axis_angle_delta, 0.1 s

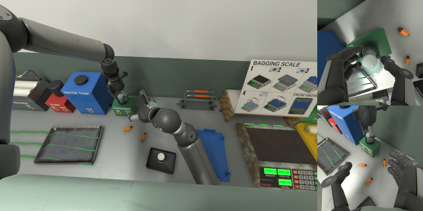R 451 112 1033, 58 54 -62, 68 -73 0, 89, tips 0 -55 145, 23 53 147, 0 52 146, -23 53 147. L 609 261 924, 1 0 -100, -51 -86 0, 55, tips 0 35 145, 23 -28 146, 0 -37 146, -23 -29 146. Base. Head 3 54. Camera 128 5 1515, 59 3 -81, 5 -100 0

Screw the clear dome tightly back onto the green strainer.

right position: 0.0 0.0 0.0; gripper: 9.1; thumb: 0.0 0.0 0.0; index: 0.0 0.1 0.0; middle: 0.0 0.0 0.0; ring: 0.0 0.0 0.0
left position: -0.1 -0.1 -0.2; rotation: -0.01 0.01 1.00 6.7; gripper: 5.6; thumb: 0.0 0.2 0.0; index: 0.0 -0.3 0.0; middle: 0.0 -0.2 0.0; ring: 0.0 -0.2 0.0
base: 0.0 0.0 0.0
